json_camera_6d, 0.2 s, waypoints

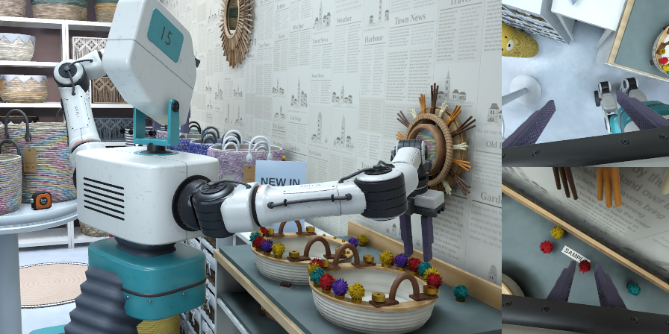R 406 210 1327, 16 94 32, 69 12 -71, 40. L -240 -118 1625, -2 99 14, 70 11 -70, 128. Base. Camera 1274, 2 -99 -14
{"right": {"position": [0.406, 0.210, 1.327], "rotation": [0.707, -0.332, 0.625, 0.689, 0.122, -0.715], "gripper": 0.040}, "left": {"position": [-0.240, -0.118, 1.625], "rotation": [0.711, -0.086, 0.698, 0.703, 0.113, -0.702], "gripper": 0.128}, "base": [0.000, 0.000, 0.000]}

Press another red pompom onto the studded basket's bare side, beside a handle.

{"right": {"position": [0.406, 0.209, 1.327], "rotation": [0.706, -0.337, 0.623, 0.688, 0.117, -0.716], "gripper": 0.040}, "left": {"position": [-0.240, -0.118, 1.625], "rotation": [0.711, -0.086, 0.698, 0.703, 0.114, -0.702], "gripper": 0.128}, "base": [0.000, 0.000, 0.000]}
